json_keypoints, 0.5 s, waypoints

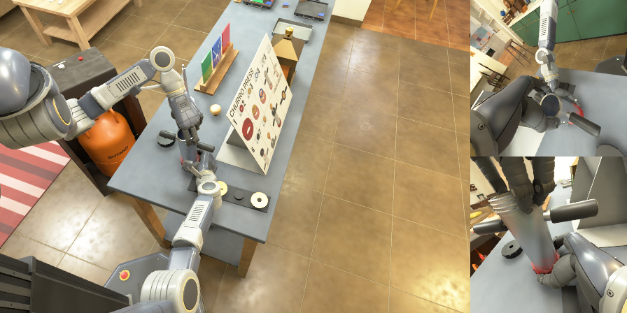R 351 341 19, -48 61 -63, 77 64 4, 60, tips 15 12 124, 23 87 128, 6 86 125, -10 43 56, -22 42 51. L 351 343 164, 1 0 -100, -26 96 0, 49, tips 15 -11 124, 24 -75 126, 6 -75 125, -10 -43 56, -22 -42 51. Base. Camera 309 -202 874, 19 50 -84, 95 -31 3
{"right": {"points": [408.4, 267.0, 94.5, 320.3, 315.4, 17.7, 381.5, 366.1, 20.7], "thumb": [15.3, 11.7, 124.5], "index": [23.1, 86.8, 127.5], "middle": [5.6, 85.7, 125.1], "ring": [-10.2, 42.8, 56.0], "little": [-21.9, 41.6, 50.8]}, "left": {"points": [350.5, 342.6, 283.5, 342.3, 376.3, 163.5, 360.6, 309.3, 163.5], "thumb": [14.9, -10.7, 124.3], "index": [24.3, -75.2, 125.6], "middle": [6.2, -75.1, 125.1], "ring": [-9.9, -42.7, 55.7], "little": [-21.6, -41.6, 51.0]}, "base": [0.0, 0.0, 0.000]}

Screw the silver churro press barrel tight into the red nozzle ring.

{"right": {"points": [408.7, 267.0, 94.4, 326.2, 320.0, 18.1, 375.8, 361.3, 20.4], "thumb": [16.9, 48.8, 115.4], "index": [21.7, 79.4, 127.8], "middle": [5.9, 57.6, 117.4], "ring": [-10.6, 42.3, 55.7], "little": [-21.2, 40.8, 51.5]}, "left": {"points": [348.4, 344.6, 281.5, 362.7, 366.7, 161.3, 332.7, 321.3, 161.7], "thumb": [15.9, -33.9, 121.3], "index": [22.8, -62.5, 123.4], "middle": [6.1, -63.9, 121.9], "ring": [-10.0, -43.1, 55.5], "little": [-21.1, -41.6, 51.0]}, "base": [0.1, -0.2, 0.000]}
